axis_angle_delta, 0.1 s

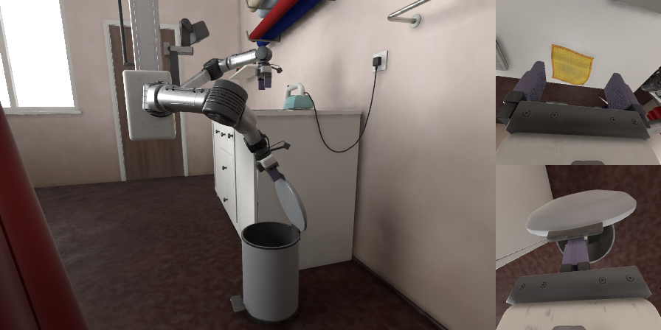R 475 -303 590, 49 -1 -87, -1 -100 0, 0. L 586 154 1001, 0 0 -100, 0 -100 0, 94. Camera 107 -1247 834, 25 95 -19, 97 -26 -2

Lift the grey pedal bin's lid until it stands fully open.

right position: 4.4 -0.1 1.7; rotation: 0.00 0.99 -0.17 3.0; gripper: 0.0
left position: 0.0 0.0 0.0
